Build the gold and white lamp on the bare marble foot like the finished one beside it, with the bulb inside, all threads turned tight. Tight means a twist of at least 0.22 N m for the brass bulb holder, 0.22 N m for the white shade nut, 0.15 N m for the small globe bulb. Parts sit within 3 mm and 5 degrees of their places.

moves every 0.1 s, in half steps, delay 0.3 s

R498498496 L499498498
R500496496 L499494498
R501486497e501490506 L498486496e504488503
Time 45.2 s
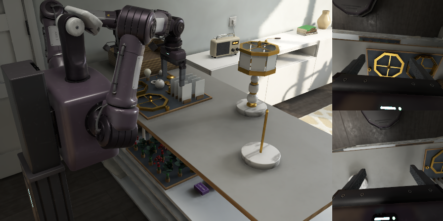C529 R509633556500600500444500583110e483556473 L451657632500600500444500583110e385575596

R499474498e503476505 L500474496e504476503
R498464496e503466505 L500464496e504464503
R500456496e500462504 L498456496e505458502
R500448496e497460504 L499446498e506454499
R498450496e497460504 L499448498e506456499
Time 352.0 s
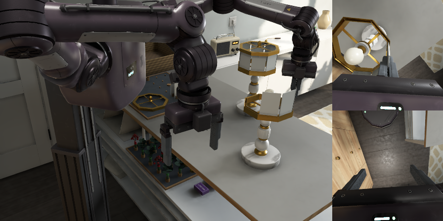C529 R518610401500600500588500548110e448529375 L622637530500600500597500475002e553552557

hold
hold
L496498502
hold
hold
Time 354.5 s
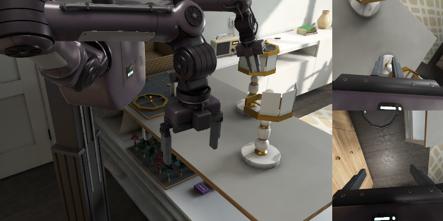C529 R518610401500600500588500548110e448529375 L596637586531595496582471451020e507573615

L425564593508522519500e464480506
L435560603507520521500
L443554613508520523500
L450546618506520524500
L458540620505518522500
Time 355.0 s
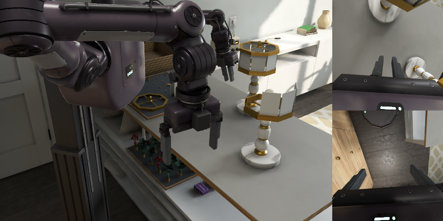C529 R517610401500600500588500548110e449529375 L574656609524597497571480432020e485580619

L467532616505516518500
L477524605504512512500
L485518585503508505500
L490510558502504504500
L493504533501502502500
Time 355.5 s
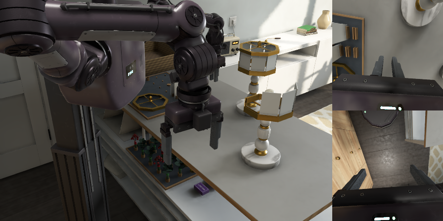C529 R518610401500600500588500548110e449529375 L561669642503600499560497420020e494575618

hold
hold
hold
hold
hold
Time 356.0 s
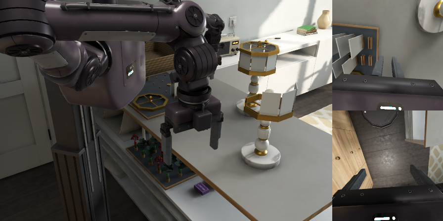C529 R518610401500600500588500548110e448529375 L559673656499600499556500417020e504574616

hold
L500496496
hold
L498496496
hold
hold
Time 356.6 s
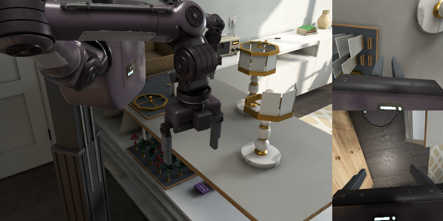C529 R518610401500600500588500548110e449529375 L559672656500600500557500418020e503574616

hold
B494505500
B482514500
B470524500
B463530500
B461531500
B465528500
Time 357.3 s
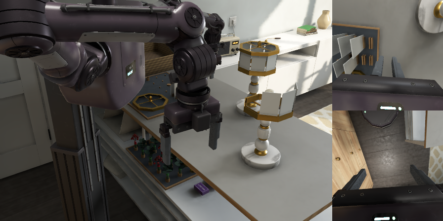C529 R516611403499600501588500548110e446529378 L558672658499600500557501418020e501574620

B474521500
B487510499
hold
hold
hold
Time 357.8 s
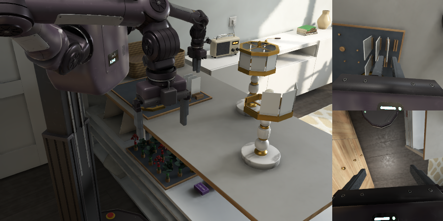C529 R501609427500600499588500548110e433529399 L542673681500600499557499418020e488574640

hold
hold
hold
hold
hold
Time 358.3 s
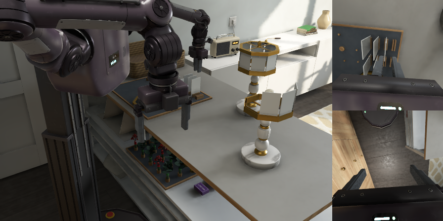C529 R502611424499600501588500547110e432529399 L544672678499600500556500417020e488574640

hold
L498498496
L496504500
L495512503
L496522502
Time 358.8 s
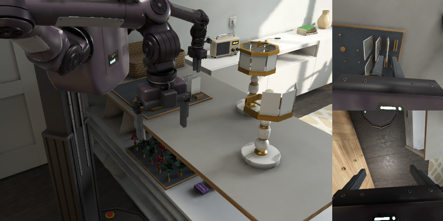C529 R501610425500600500588500548110e432529399 L543672680500600500557500418020e487574640

L496530500
L497524499
L497514499
hold
L495500498
